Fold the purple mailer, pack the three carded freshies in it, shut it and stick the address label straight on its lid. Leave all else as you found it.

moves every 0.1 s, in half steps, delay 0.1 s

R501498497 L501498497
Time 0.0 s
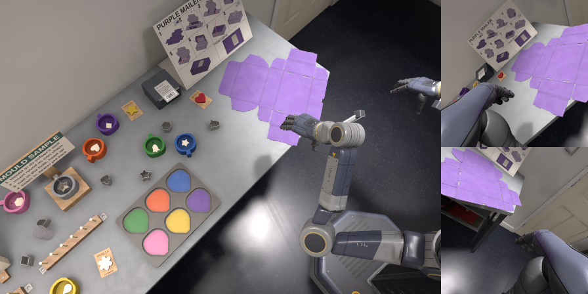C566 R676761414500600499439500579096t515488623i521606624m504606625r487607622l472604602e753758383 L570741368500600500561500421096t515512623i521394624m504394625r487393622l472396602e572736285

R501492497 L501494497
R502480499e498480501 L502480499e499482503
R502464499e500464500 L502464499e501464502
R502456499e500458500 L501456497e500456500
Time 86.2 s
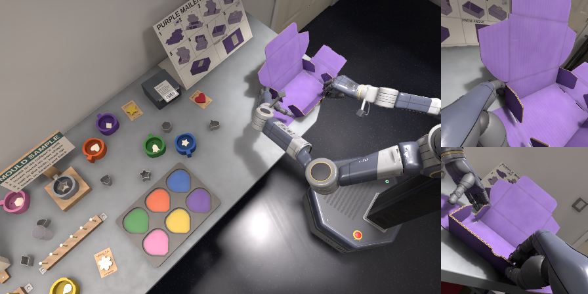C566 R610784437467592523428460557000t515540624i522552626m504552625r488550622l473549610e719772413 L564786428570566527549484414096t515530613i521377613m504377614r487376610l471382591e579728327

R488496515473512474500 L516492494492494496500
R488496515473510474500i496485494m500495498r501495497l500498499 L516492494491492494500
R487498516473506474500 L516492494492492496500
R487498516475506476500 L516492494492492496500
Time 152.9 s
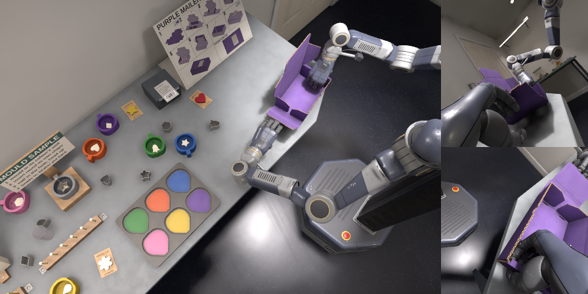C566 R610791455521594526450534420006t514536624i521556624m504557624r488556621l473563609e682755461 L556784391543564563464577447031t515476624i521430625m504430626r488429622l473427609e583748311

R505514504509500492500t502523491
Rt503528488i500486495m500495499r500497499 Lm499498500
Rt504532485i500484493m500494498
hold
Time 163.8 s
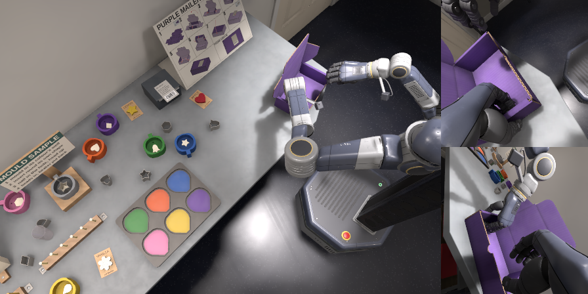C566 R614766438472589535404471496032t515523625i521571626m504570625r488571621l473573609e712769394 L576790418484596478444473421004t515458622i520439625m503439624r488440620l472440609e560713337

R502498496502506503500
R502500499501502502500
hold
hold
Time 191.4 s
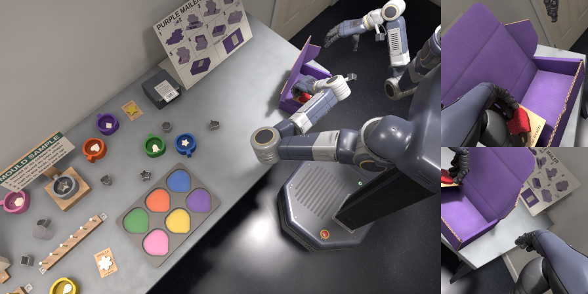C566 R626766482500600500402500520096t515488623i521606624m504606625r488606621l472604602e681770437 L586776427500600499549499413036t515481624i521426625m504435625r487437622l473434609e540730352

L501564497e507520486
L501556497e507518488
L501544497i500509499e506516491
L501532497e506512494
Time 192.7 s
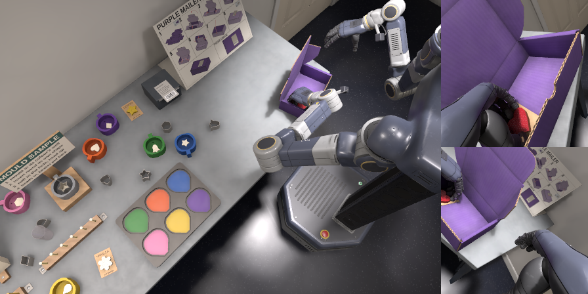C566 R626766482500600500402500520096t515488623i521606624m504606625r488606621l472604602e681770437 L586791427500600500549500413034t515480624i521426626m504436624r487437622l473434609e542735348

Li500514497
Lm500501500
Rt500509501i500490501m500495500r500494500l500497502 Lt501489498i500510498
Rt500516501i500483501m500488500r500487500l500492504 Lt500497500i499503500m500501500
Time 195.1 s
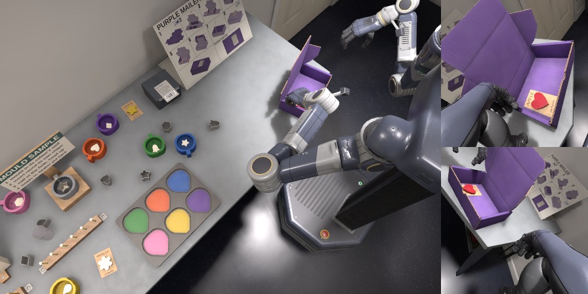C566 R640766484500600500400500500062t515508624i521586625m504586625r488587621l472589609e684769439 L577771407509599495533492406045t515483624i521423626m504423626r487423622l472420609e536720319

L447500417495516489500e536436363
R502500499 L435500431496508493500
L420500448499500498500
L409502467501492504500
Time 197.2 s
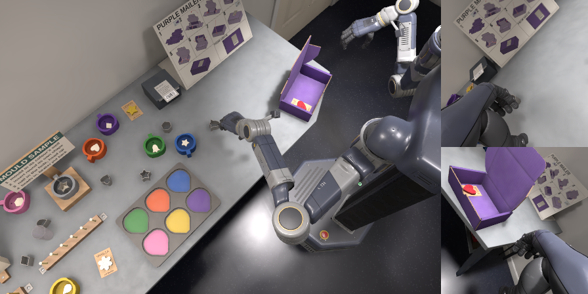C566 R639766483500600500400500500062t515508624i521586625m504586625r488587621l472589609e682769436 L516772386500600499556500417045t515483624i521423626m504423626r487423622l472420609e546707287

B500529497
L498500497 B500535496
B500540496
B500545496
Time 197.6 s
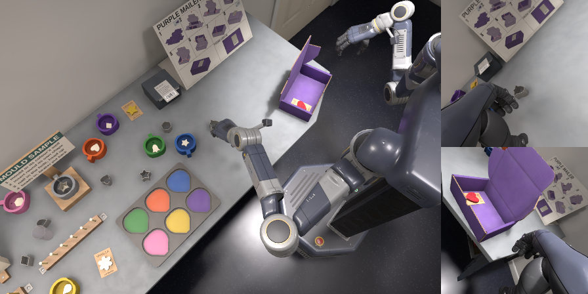C566 R632766472500600500400500501062t515508624i521586625m504586625r488587621l472589609e673769424 L507772376500600499555500416045t515483624i521423626m504423626r487423622l472420609e535707277

B500549495
B501554495
B501558494
B500562494
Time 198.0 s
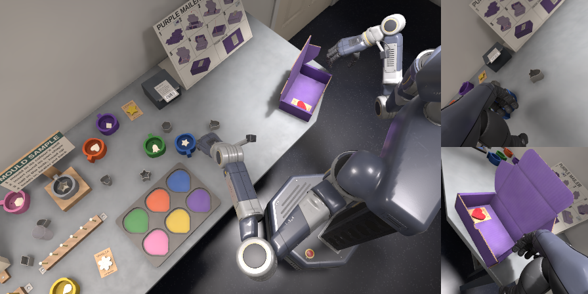C566 R619766455500600500400500503062t515508624i521586625m504586625r488587621l472589609e659769406 L493772361500600499554500416045t515483624i521423626m504423626r487423622l472420609e519707261

B500564494
B500567494
B501568493
B501570493
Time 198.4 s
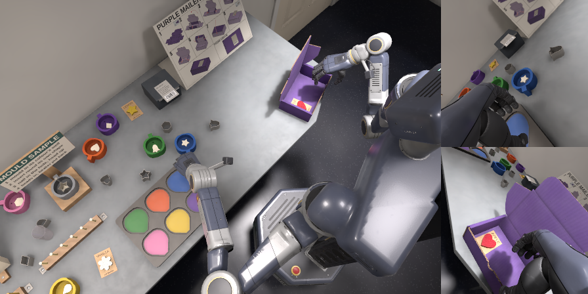C566 R602766433500600500400500505062t515508624i521586625m504586625r488587621l472589609e641769383 L474772342500600499552500415045t515483624i521423626m504423626r487423622l472420609e497707241

B500570493
B500570493
B501570493
B501569493
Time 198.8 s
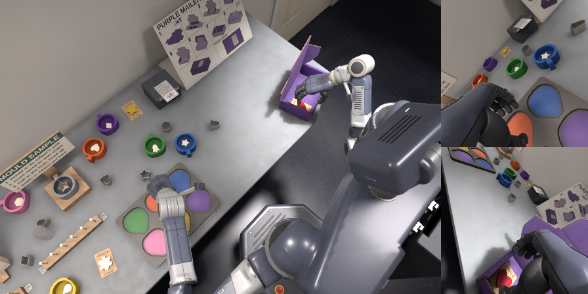C566 R583766411500600500400500507062t515508624i521586625m504586625r488587621l472589609e621769359 L453772322500600500550500414045t515483624i521423626m504423626r487423622l472420609e475707220

B500567493
B500565494
B500562494
B500558494
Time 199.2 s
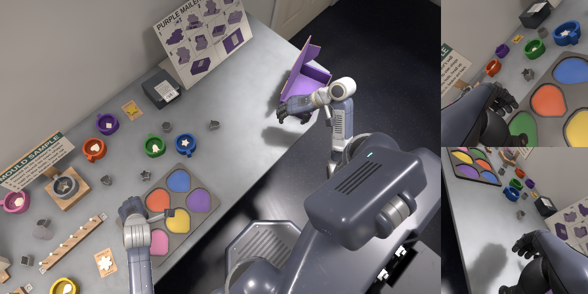C566 R564766389500600500400500509062t515508624i521586625m504586625r488587621l472589609e602769338 L433772304500600500548500413045t515483624i521423626m504423626r487423622l472420609e453707202

B500554494
B501550495
B501546496
B500541496
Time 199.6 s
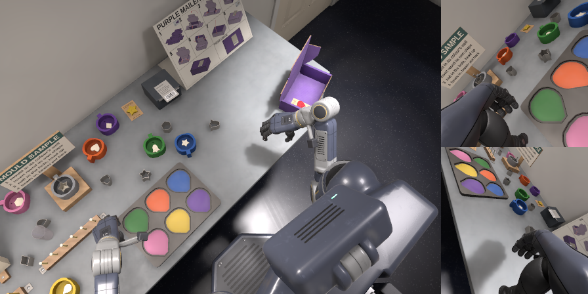C566 R550765373500600500401500511062t515508624i521586625m504586625r488587621l472589609e587769322 L417772289500600500547500412045t515483624i521423626m504423626r487423622l472420609e436707188

B500535496
B500529497
B500523498
B500517498
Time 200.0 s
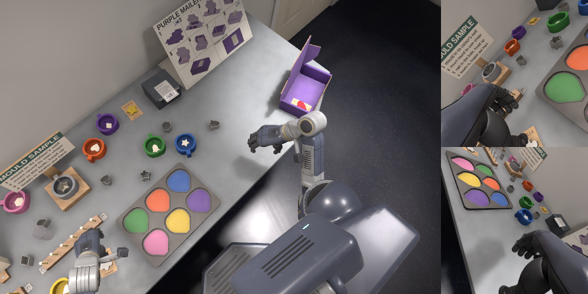C566 R540765362500600500401500512062t515508624i521586625m504586625r488587621l472589609e578769312 L406772280500600500546500411045t515483624i521423626m504423626r487423622l472420609e426707180

B500511499
hold
hold
hold
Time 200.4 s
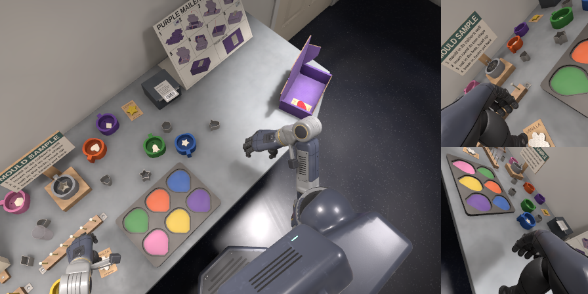C566 R538766360500600500401500512062t515508624i521586625m504586625r488587621l472589609e576769310 L404772278500600500546500411045t515483624i521423626m504423626r487423622l472420609e423707178

hold
hold
hold
L501508494500508500500t500507500i500493500m500493500r500493500l501496500
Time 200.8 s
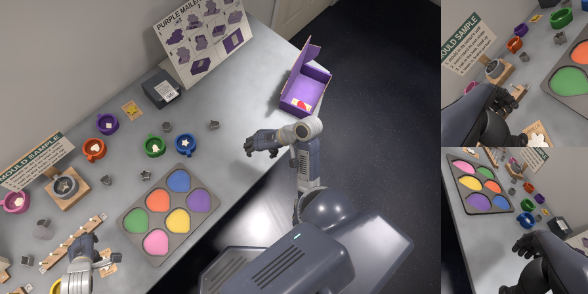C566 R538766360500600500401500512062t515508624i521586625m504586625r488587621l472589609e576769310 L404772278500600500546500411045t515483624i521423626m504423626r487423622l472420609e424707178

L503518491500516500500
L505528482500524500500l500496500
L504538478500532500500l499497500
L502542474502536499500
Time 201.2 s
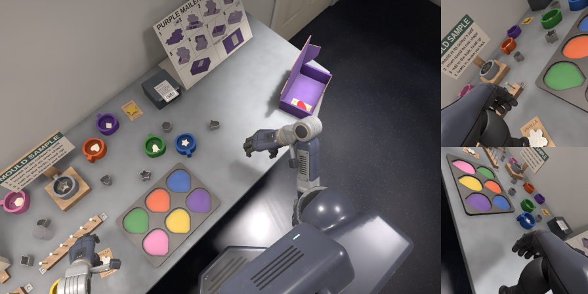C566 R538766360500600500401500512062t515508624i521586625m504586625r488587621l472589609e576769310 L404777276500600499533499405058t515490624i521416626m504417625r487416622l473416609e425708175

L503544476502536499500
L501548480501530502500e509532499
L502552484501524502500e508538504
L503544491500514500500e506532506
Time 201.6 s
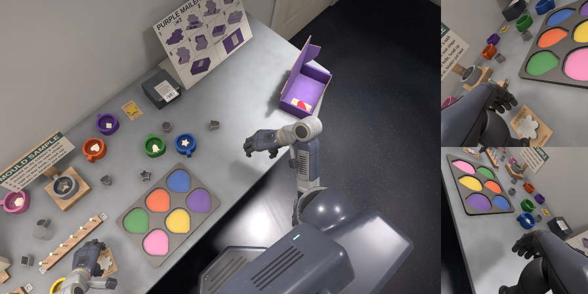C566 R538766360500600500401500512062t515508624i521586625m504586625r488587621l472589609e576769310 L404787271500600500509500400059t515490624i521416626m504416625r487416622l472414609e428715174

L502532496
L502516499
hold
Li500500499
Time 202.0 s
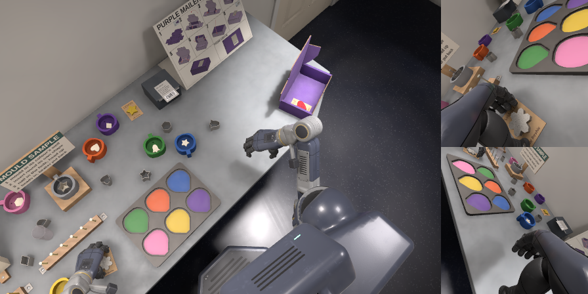C566 R538766360500600500401500512062t515508624i521586625m504586625r488587621l472589609e576769310 L405792271500600501505501400059t514490624i521416626m504417625r487416622l472414609e428718175

Lt501500500
Lt501495500i500503499m500504500r500504500l500504500
Lt501487500i500511500m500512500r500512500l500512500
Li500513500
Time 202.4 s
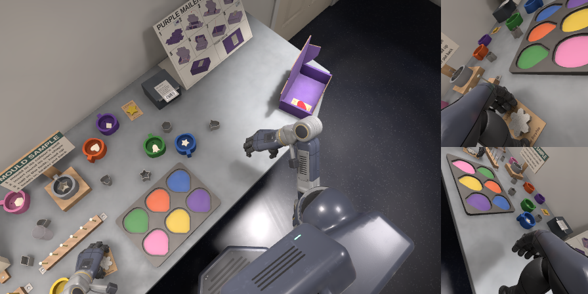C566 R538766360500600500401500512062t515508624i521586625m504586625r488587621l472589609e576769310 L405792271500600501505501400058t515491624i521418625m504417625r487418622l472416609e428718175

Lt500487500i500512500m500512500r500512500l500511500
Lt500489500i500511500m500512500r500513500l500512500
Lt500489500i500511500m500499500r500511500l501511500
Lt500496500i500499500m501501500r500503499l501503500
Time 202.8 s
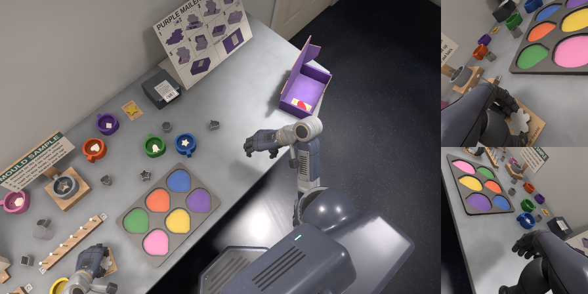C566 R538766360500600500401500512062t515508624i521586625m504586625r488587621l472589609e576769310 L405792271500600500505500400036t515482625i521432625m503430626r487434622l472432610e428718175

Lt501494499i500499499m501500499
Lt501488497i500503498m500504499
Lt501484496i500508498m500506498
L503508498
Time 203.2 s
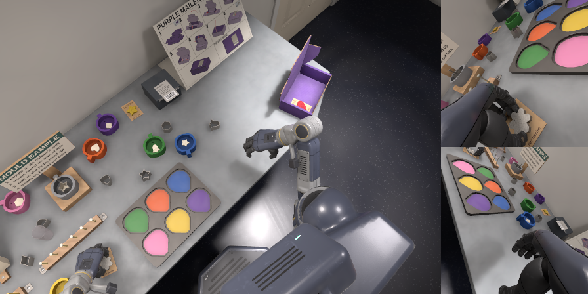C566 R538766360500600500401500512062t515508624i521586625m504586625r488587621l472589609e576769310 L405792271500600500505500400035t515480624i521432625m504429625r487435621l473433609e428718175

R491500504500502500500 L503496498t501484497i500509498m500507499r500502500l500502500
R475500509500506500500 L502482496i500510498
R452500515500510500500 L502460499t501488498i499509498m501505499
R433500523500514500500 L504444502t501490499i499507499
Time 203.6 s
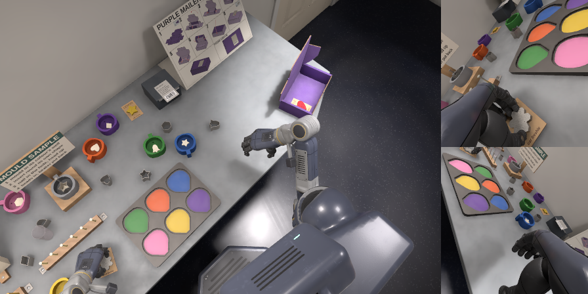C566 R534766362500600500401500515062t515508624i521586625m504586625r488587621l472589609e575768312 L405790270501600500505500400032t515478624i522432625m503431625r487437621l473435609e428716174

R421502529501516502500 L506434513500494500500m501503499e487454502
R413502531501516502500 L511432527500484500500e479442512
R410504534501518502500 L516436542500476500500t501489498
R410504534503518501500 L519446547500474500500
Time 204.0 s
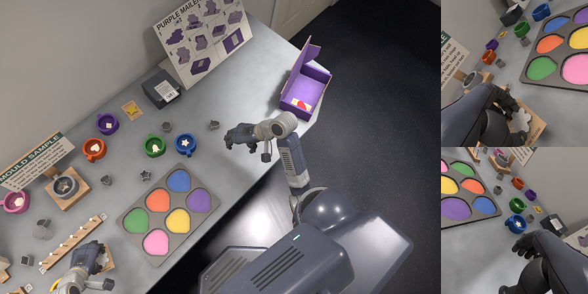C566 R516766368500600499404500527062t515508624i521586625m504586625r488587621l472589609e572766319 L406776275500600500513500401032t515479624i521432625m504431625r487437621l473435609e424704176

R408502532503518501500 L517460537501478502500i499508498
R408500532501518502500 L511474524501486502500i499507498
R410502531501518502500 L507488510502494499500
R410502531501518502500
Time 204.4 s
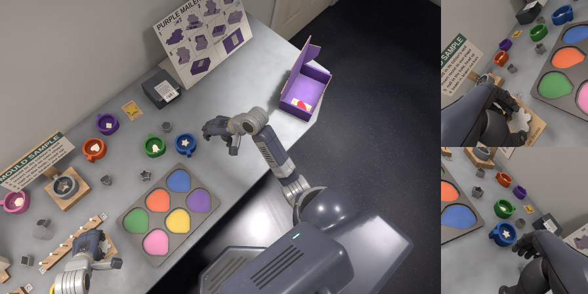C566 R495767376500600500408500540062t515508624i521586625m504586625r488587621l472589609e565762330 L409768282500600500526500404032t515479624i521432625m504431625r487437621l473435609e421700180

R408502532501520502500e458470545
R410502534501520502500
R412502534501518502500
R410502534501518502500
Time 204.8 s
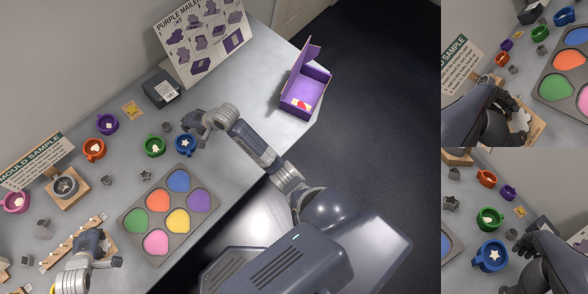C566 R475768383500600499415501552062t515508624i521586625m504586625r488587621l472589609e554755339 L409768282500600501527501404032t515479624i521432625m504431625r487437621l473435609e421700180

R410502534501518502500 L502498499
R411500533503518501500
R411500533503520501500
R411500533501518502500
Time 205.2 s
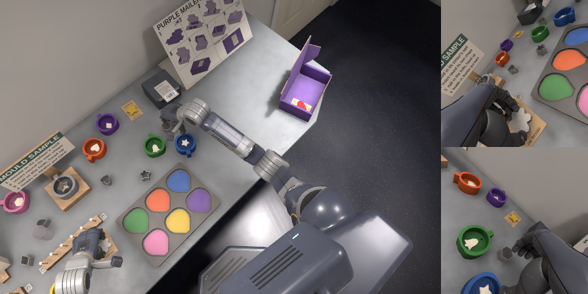C566 R454769390501600500423501563062t515508624i521586625m504586625r488587621l472589609e538745344 L409768282500600501527501404032t515479624i521432625m504431625r487437621l473435609e421700180

R417502531501516502500
R425502528501516502500
R447500521501512502500
R470498513501508502500
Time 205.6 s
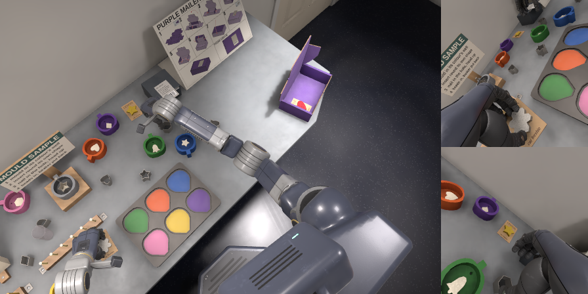C566 R436769396501600499431501572062t515508624i521586625m504586625r488587621l472589609e523732344 L409768282500600501527501404032t515479624i521432625m504431625r487437621l473435609e422700180

R490498507
hold
hold
R504500499
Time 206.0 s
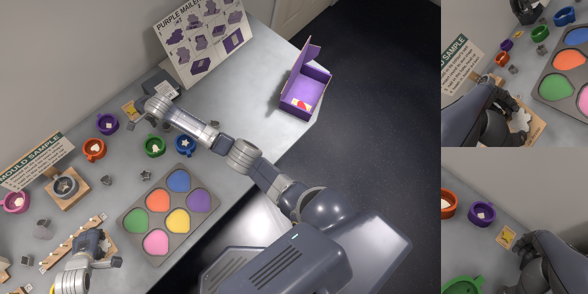C566 R433769398500600500433500574062t515508624i521586625m504586625r488587621l472589609e521731344 L409768282500600501527501404032t515479624i521432625m504431625r487437621l473435609e422700180

hold
hold
hold
R504498499
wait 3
B503500500
B512500500
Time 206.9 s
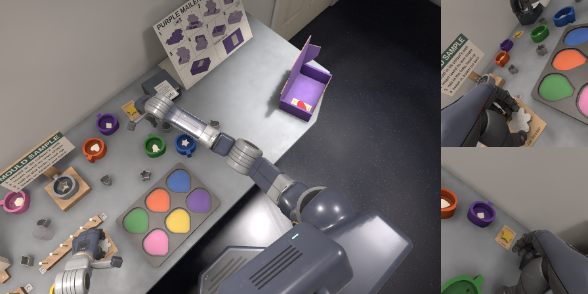C566 R434769398500600500433500574062t515508624i521586625m504586625r488587621l472589609e521731344 L409768282500600501527501404032t515479624i521432625m504431625r487437621l473435609e421700180

B524501500
B535501499
B542501499
B545501499
